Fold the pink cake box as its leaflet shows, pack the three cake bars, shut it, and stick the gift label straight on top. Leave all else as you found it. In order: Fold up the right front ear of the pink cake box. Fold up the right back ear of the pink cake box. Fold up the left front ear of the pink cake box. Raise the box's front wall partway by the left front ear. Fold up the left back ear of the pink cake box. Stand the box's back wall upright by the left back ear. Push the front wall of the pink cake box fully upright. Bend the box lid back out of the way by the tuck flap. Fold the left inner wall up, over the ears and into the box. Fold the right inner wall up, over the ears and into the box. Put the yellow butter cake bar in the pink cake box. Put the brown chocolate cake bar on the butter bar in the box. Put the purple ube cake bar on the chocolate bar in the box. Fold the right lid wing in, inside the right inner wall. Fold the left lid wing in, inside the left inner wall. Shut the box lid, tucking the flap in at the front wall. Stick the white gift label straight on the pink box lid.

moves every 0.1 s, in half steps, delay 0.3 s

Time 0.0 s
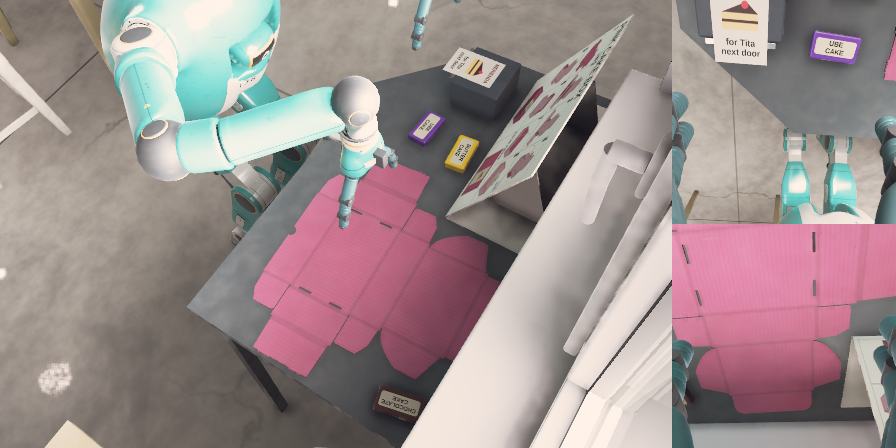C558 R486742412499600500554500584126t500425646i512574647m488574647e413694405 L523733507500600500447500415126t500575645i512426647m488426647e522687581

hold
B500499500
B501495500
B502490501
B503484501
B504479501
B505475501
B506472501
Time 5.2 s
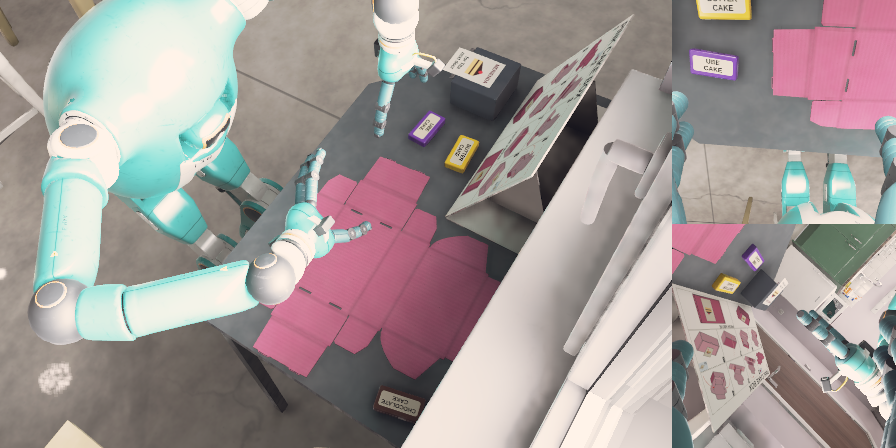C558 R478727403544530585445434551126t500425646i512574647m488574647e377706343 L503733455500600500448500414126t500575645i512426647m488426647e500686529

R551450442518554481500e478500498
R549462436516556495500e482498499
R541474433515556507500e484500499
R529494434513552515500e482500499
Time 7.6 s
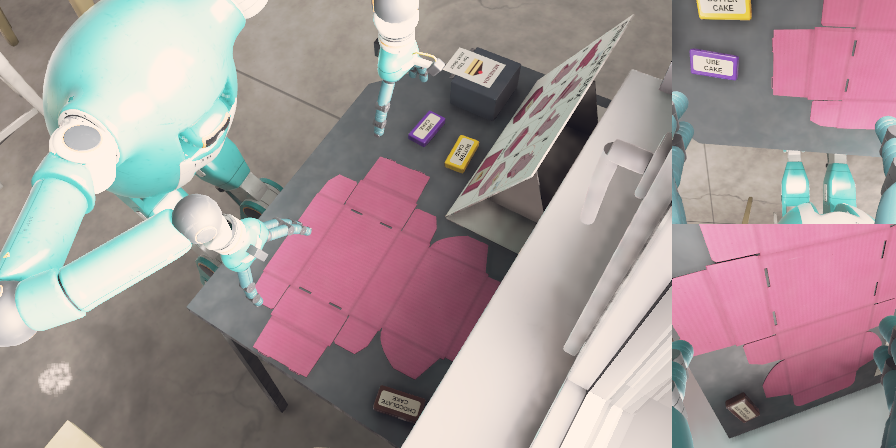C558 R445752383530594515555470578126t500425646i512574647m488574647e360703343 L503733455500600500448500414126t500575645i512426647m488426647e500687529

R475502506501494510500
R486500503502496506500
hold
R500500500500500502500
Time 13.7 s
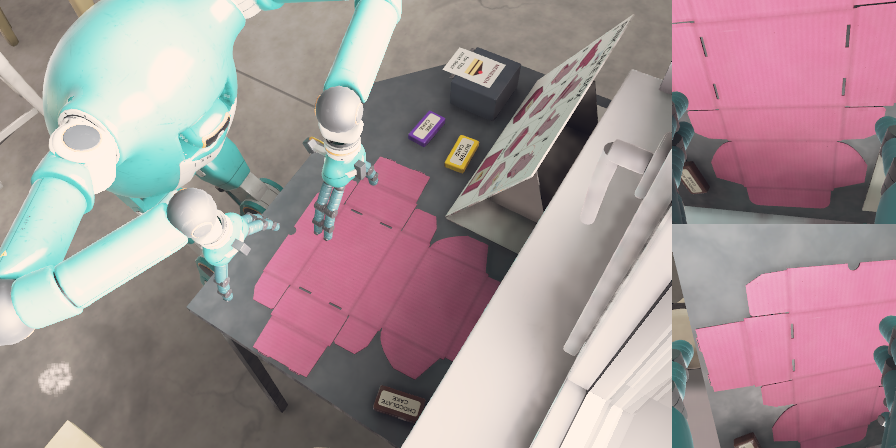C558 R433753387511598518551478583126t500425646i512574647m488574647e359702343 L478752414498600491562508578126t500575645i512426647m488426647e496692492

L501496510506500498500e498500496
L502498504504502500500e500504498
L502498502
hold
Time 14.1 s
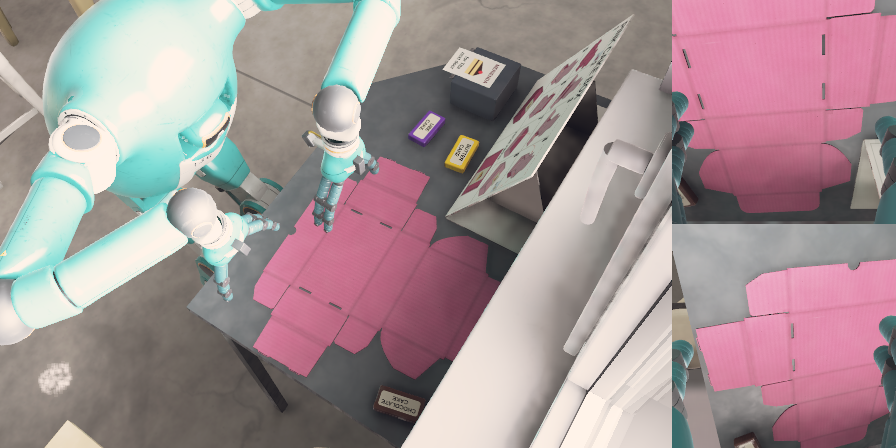C558 R433753387511598518551478583126t500425646i512574647m488574647e359702343 L478751417500600498563502578126t500575645i512426647m488426647e496692491

hold
hold
hold
hold
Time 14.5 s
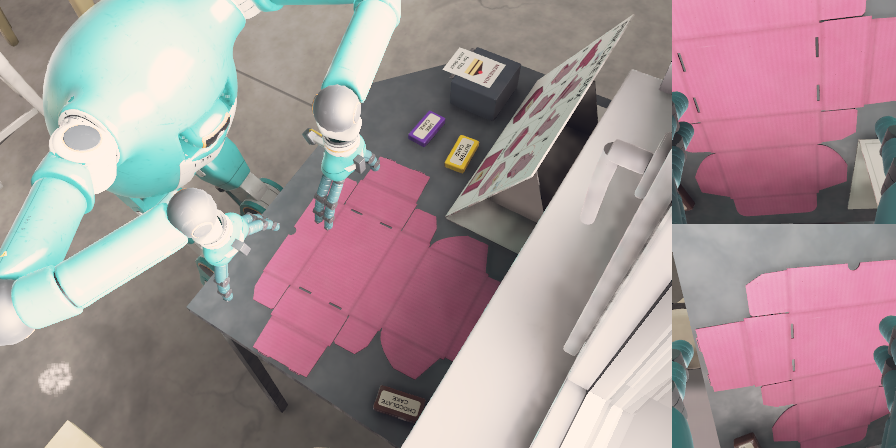C558 R433753387511598518551478583126t500425646i512574647m488574647e359702343 L479751418500600500564500577126t500575645i512426647m488426647e496692490

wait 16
R500514500t500506500i500494500m500494500 L500516500t500494500i500506500m500506500
R500530500t500512500i500488500m500488500 L500530500t500488500i500512500m500512500
R500536500t500511500i500489500m500489500 L500536500t500488500i500512500m500512500
R500536500t500509499i500490499m500490499 L500534500t500490500i500511500m500511500
R500534500t500507500i500489500m500489500 L500536500t500493500i500511500m500511500
R500534500t500506500i500489500m500489500 L500536500500500498500t500495500i500511500m500511500
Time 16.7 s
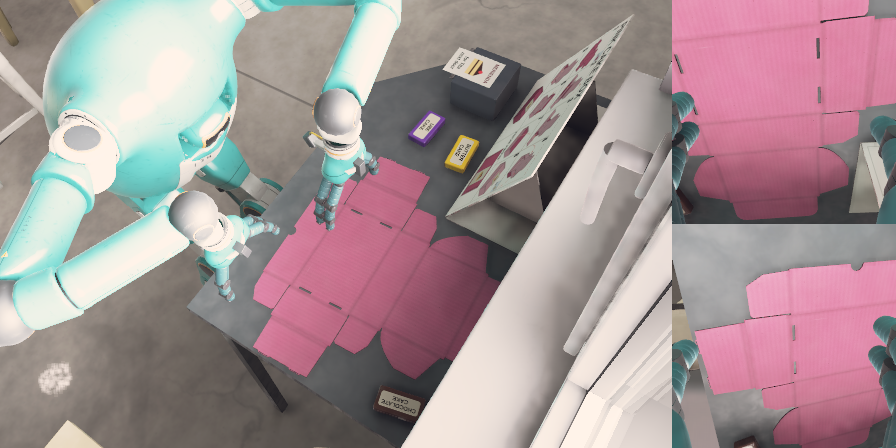C558 R433757387511598518551478583114t500434646i512565647m488565647e359704343 L479755418500600500564500577114t500566646i512435647m488435647e497695490

R500534500t500506500i500488500m500488500 L498534500t500495500i500511500m500511500
R500536500t500507500i500490500m500490500 L498534500t500494500i500504500m500504500
R500534500t500507500i500496500m500496500 L500536500t500492500i500504500m500504500e502512498
R500532502t500508500i500497500m500497500 L502532500500498500500t500492500i500503500m500503500
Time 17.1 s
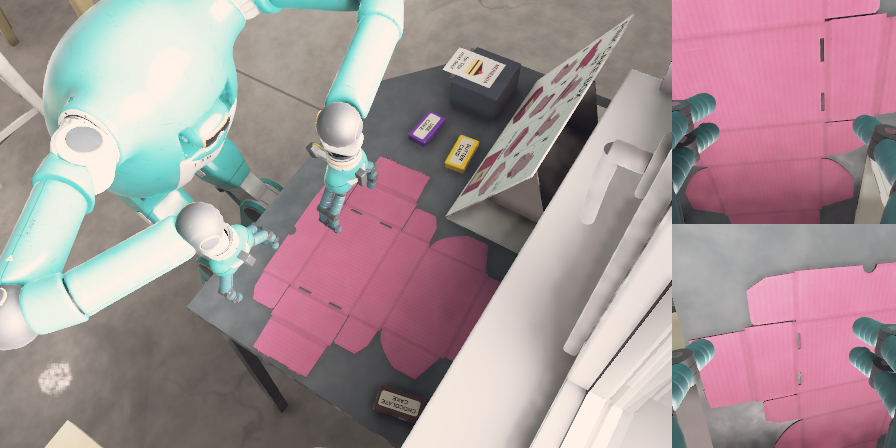C558 R433763387511598518551479583095t500442646i512554647m488554647e359706343 L479761418500600500563500577095t500558646i512446647m488446647e498698490

R500520500t500501500i500499500m500499500 L500520500t500498500i500505500m500505500
R500508500t500503500i500493500m500493500 Li500502500m500502500
Rt500501500i500499500m500499500 Lt500500499
Rt500502500 Lt500491500i500506500m500506500
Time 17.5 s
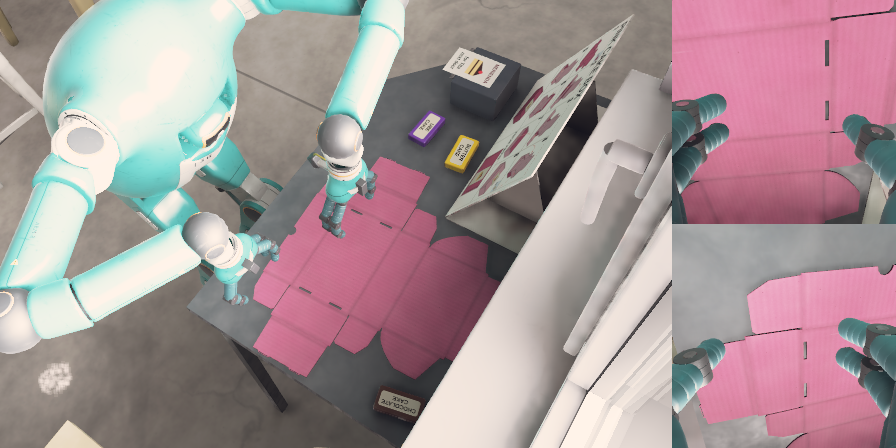C558 R432772387511598518551479583077t500451646i512545647m488545647e360708342 L479769418500600500563500578079t500549646i512453647m488453647e498702489

Rt500508499i500495499m500495499 Lt500497500i500499500m500499500
Rt500503500i500501500m500501500 Lt500499500
R500504500t500504500i500498499m500498499 L502504500
R500524498t500501496i500500495m500500495 L504526500
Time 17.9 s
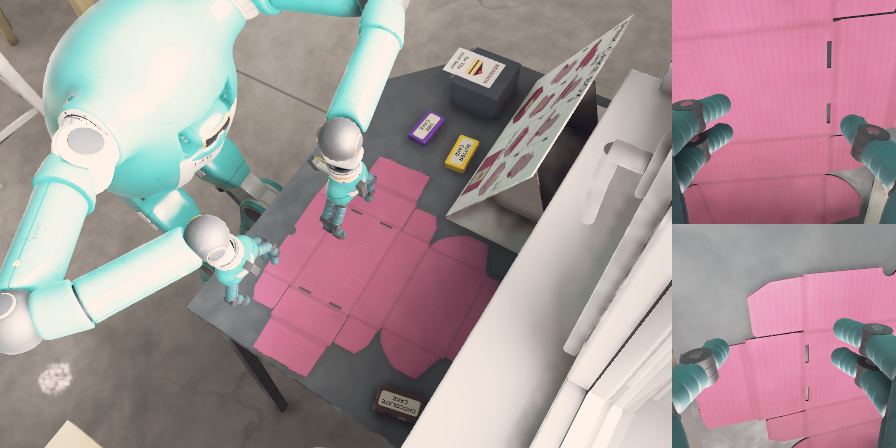C558 R432772387511598518551479583074t500452646i512543647m488543647e360708342 L478770418501600500563500578072t500546646i512457647m488457647e498702489

R500546498t500507491i500490484m500490484 L506552498
R502560496t500510486 L506570496
R502564496t500511488i500491490m500491490 L506574496500498500500e501536490
R500562496t500508492i500497497m500497497 L504562498
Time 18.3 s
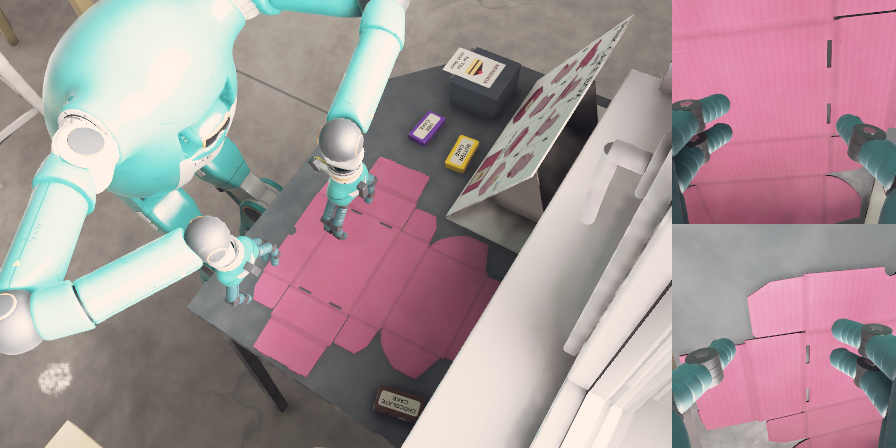C558 R433774387511598518551479583066t500457645i512540645m488540645e360709342 L479772418501600500563500578075t500547646i512454647m488454647e498703489

R500556496t500505498i500500499m500500499 L502544500
R500534496t500500504i500496498m500496498 L502532500
R500512500t500493504i500498500m500498500 L500524500
Rt500500498 L502518500i500499500m500499500
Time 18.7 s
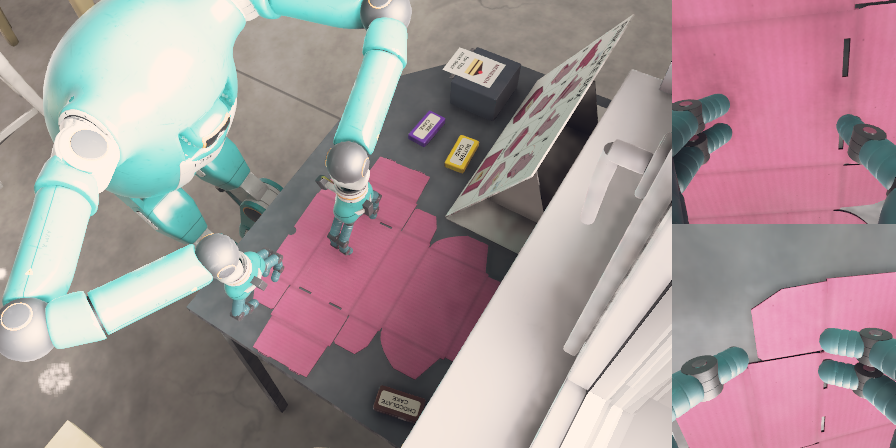C558 R433789386511598518551479583042t500471630i512529631m488529631e361716341 L480787417501600500562499578075t500547646i512454647m488454647e499712487

Rt500502496
Lm500498500
hold
Li500498501
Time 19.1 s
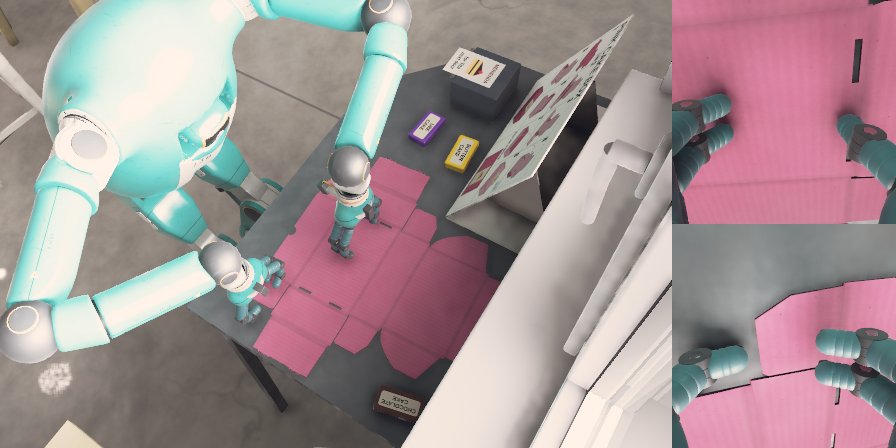C558 R432791386511598518551479583042t500469631i512528631m488528631e362717341 L480789417500600499562501578074t500547645i512455646m488456646e499713487

Li500497501m500497501
R502500498
hold
Lm500496501
R502502498 Li500496501
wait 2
R502500498 L502518500m500496501
L502520500i500496501m500495501
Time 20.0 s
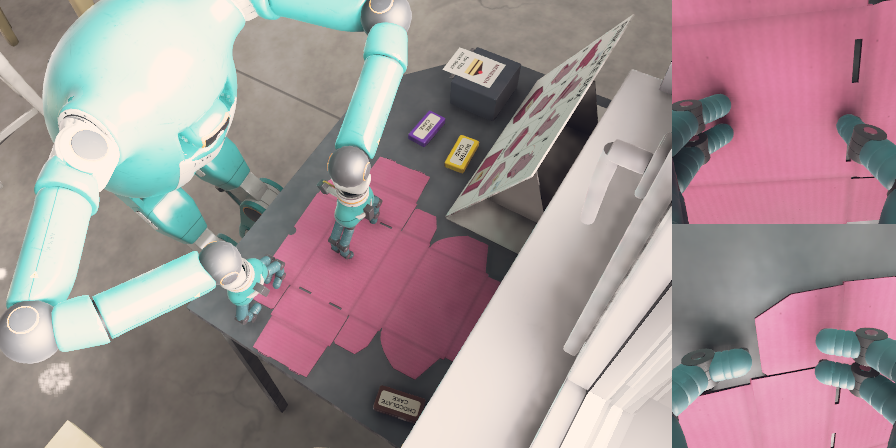C558 R433791386511598518551479584040t500471629i512528631m488528631e362717341 L480789417500600499562501578074t500547645i512455647m488455647e499713488

Li500495501
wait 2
R502504498 Lm500494500
R502506498 Lt500501500
R500508498 Li500494500
R500508498
R500508498500502500500
R502508498
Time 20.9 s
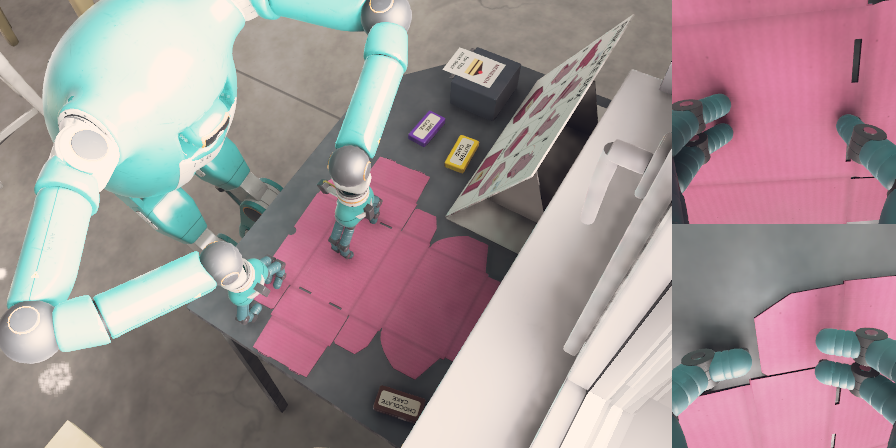C558 R433792386511598518551479584040t500471629i512528631m488528631e362718341 L480789417500600499562501578075t500547645i512455647m488454647e499713488

R502510500
R502502498 Li500494501
Li500493501
Lm500497501
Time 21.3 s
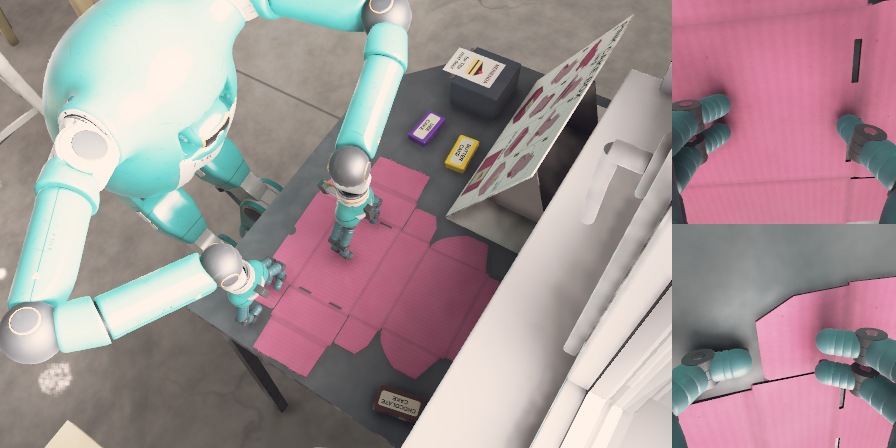C558 R433793386511598518551479583039t500471629i512528631m488528631e362718341 L480789417500600499562501578075t500547645i512455646m488453646e499713488

hold
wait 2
R500502500 Lt500502501
R502502502 Lm500498500
R504502504t500501501 Li500492500
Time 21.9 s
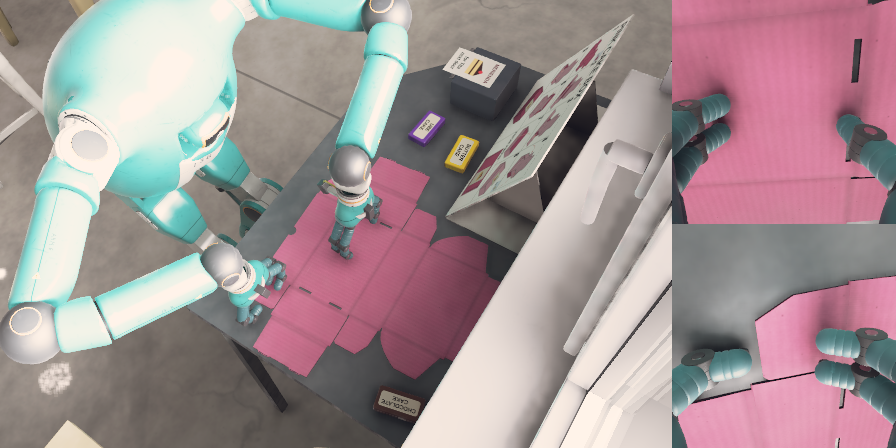C558 R433793385511598518551479583040t500471629i512528631m488528631e362718341 L480789417500600499562501578075t500547645i512455647m488453647e499713488

R506502506 L502522500
R506502506
R506502506
R506502506
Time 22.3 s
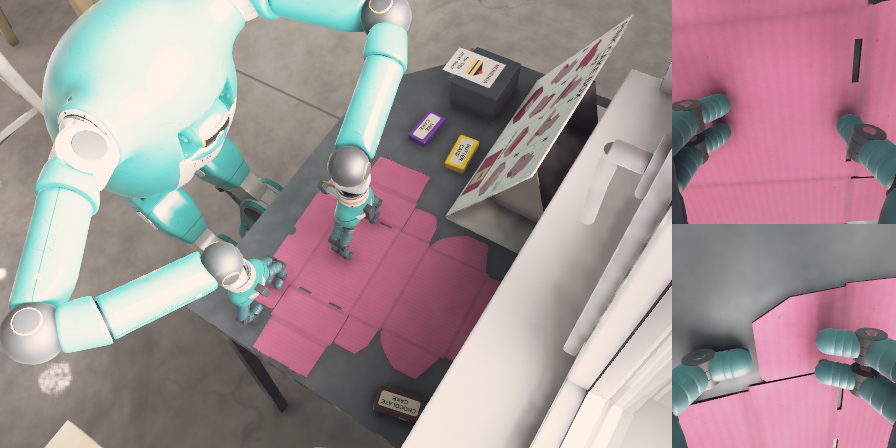C558 R433793386511598518551479583039t500471630i512528631m488528631e363719341 L480789417500600499562501578076t500547646i512455647m488453647e499713487

R507502509
R500502498t500501500 Lm500498500
hold
Lt500502500i500491501m500499501
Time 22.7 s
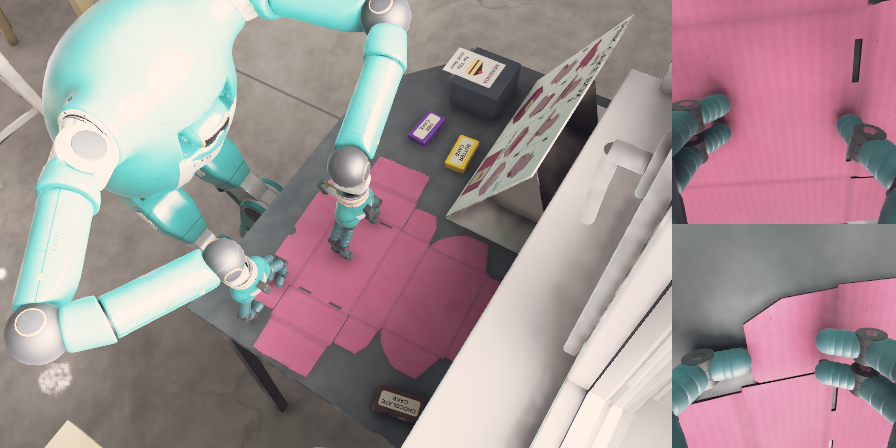C558 R434793388511598517552479583041t500469630i512528631m488528631e364719341 L480789417500600499562500578076t500547646i512455646m488454646e499713487

Rt500501500
hold
Li500491500
R504504498 Lm500499500
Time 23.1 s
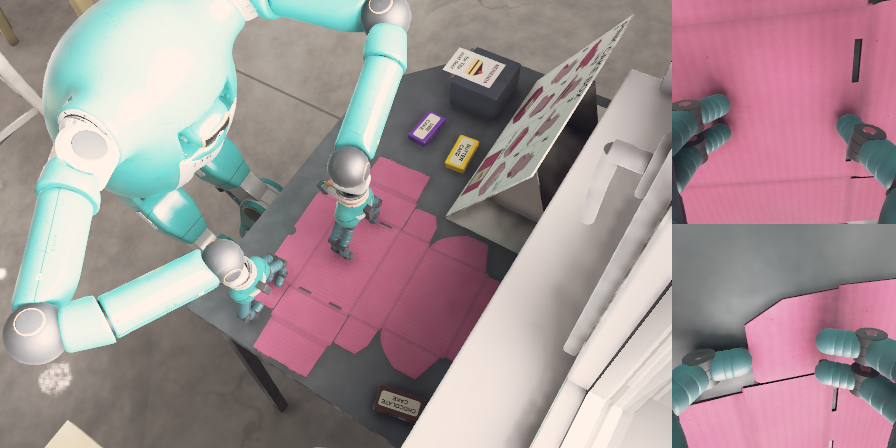C558 R433793387511598518551479583039t500471630i512528631m488528631e363719341 L480789417500600499562501578076t500547646i512455647m488454647e499713487

R506504500t500501499
R506502502 Lm500499500
R506494502502500498500 Lt500497500i500502500m500502500
R506486502504500498500 Lt500494500i500505500m500505500
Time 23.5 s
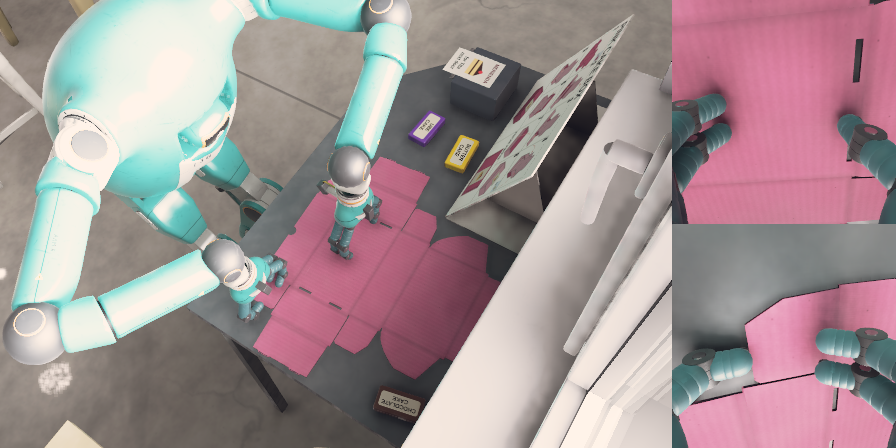C558 R433793387511598518552479583039t500471630i512528631m488528631e363719341 L480789417500600499562501578078t500548646i512452646m488454646e499713487

R506480502504500498500
R508476505504498498500t500503500 Lm500504501
R509470509 Lt500495500m500502501
R511468513t500504499 Lt500496500i500503501
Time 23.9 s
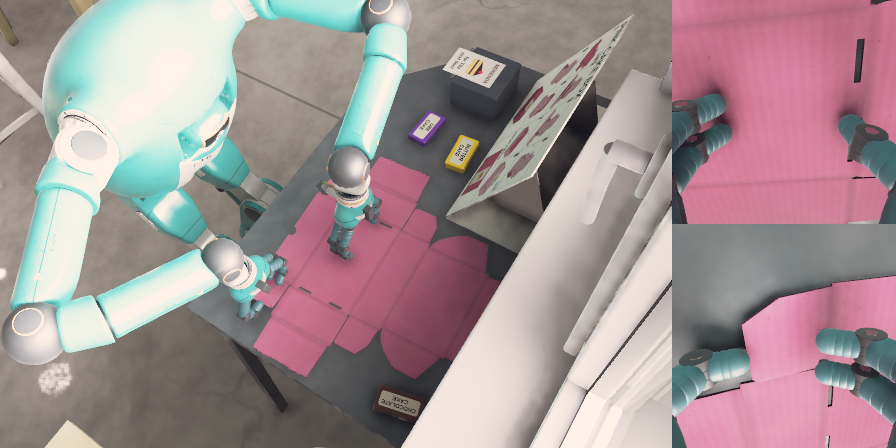C558 R434791388512597519552477583041t500469630i512528631m488528631e363718341 L480789417500600499562500578077t500548645i512452646m488455646e499713487

R513470517 Lt500497500m500501501
R511476513t500505498
R502486496t500506499 Lt500498500i500502500
R492504479
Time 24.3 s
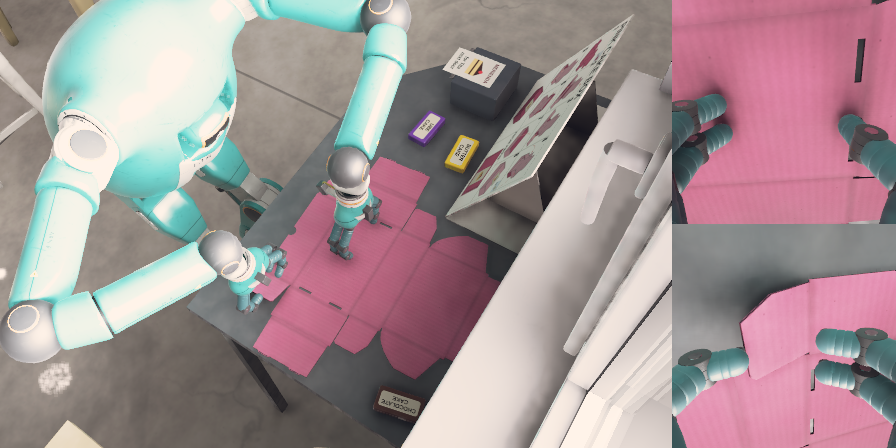C558 R435784390512597520551476583041t500469630i512528631m488528631e364716341 L480789417500600499562501578077t500548645i512452646m488455646e499713487

R486526471t500499501 Lm500500501
R488542475
R497548488
R506540504t500498500
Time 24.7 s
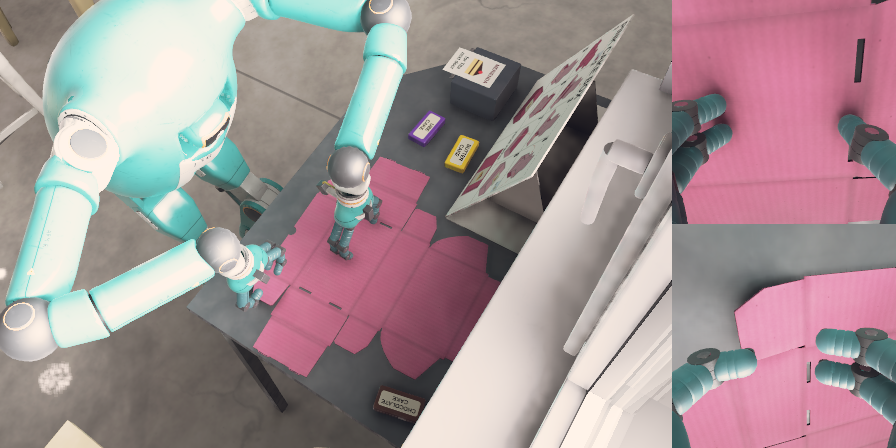C558 R434785387512597521551476583036t500474629i512528631m488528631e361715342 L480789417500600499562501578077t500548645i512452646m488455646e499713487

R516522523
R521502534500500498500
R520482532504500496500
R516468523506500496500
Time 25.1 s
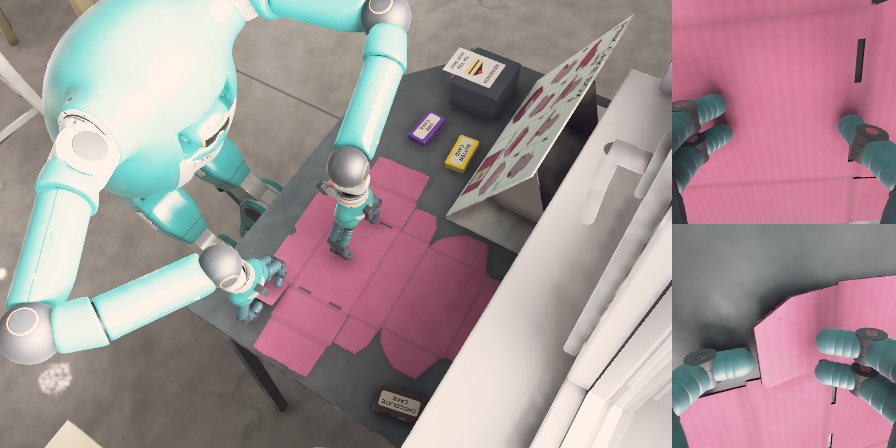C558 R434792388512597521551476583039t500471630i512528631m488528631e363719341 L480789417500600499562501578077t500548645i512452646m488455646e499713487

R516462523e514482499
R520464530504500498500e522486500
R525468536506500496500e528500502
R527478540506500496500t500501499e534508503
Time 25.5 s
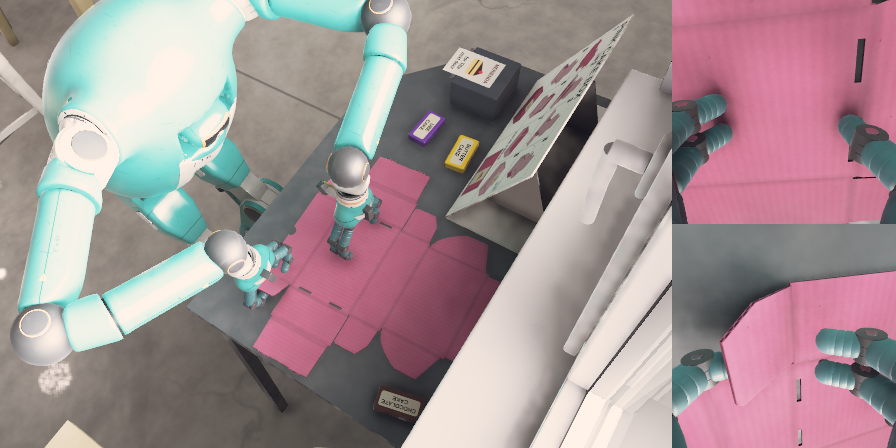C558 R438787394515596523550472582040t500470630i512528631m488528631e367719341 L480789417500600499562501578077t500548645i512452646m488455646e499713487

R529490544506500498500t500502499
R528504546504500498500 Li500501501
R529516542504500496500
R525526536506500496500
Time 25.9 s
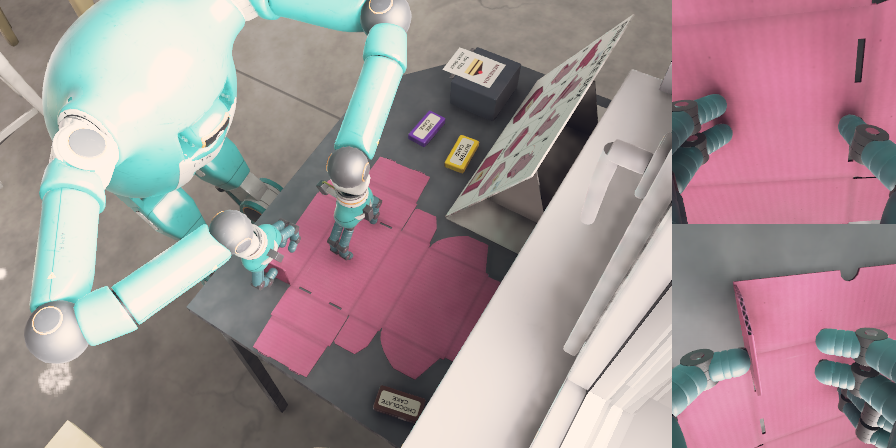C558 R443782403517595527550468581040t500470629i512528631m488528631e374720342 L480789417500600499562501578077t500548645i512452646m488455646e499713487

R520530528
R515530519504500498500
R509526511
R504518504502500498500 Li500502500
